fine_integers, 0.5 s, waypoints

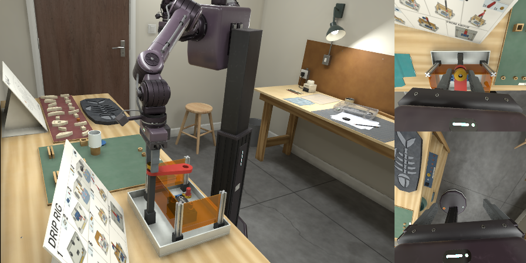R 504 -183 393, 0 0 -100, 0 -100 0, 110. L -227 730 213, 0 1 -100, 86 -52 0, 40. Base. Camera -759 1318 655, 51 -77 -39, -81 -58 8
50409,-18256,39314,31410,-3,-39,11000,-22660,73029,21335,-27281,-15425,-107,4024,0,0,0

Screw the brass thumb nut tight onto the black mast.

50381,-18235,39316,31419,-1,-43,11000,-22686,73027,21302,-15771,-27171,-109,4023,0,-9,-2
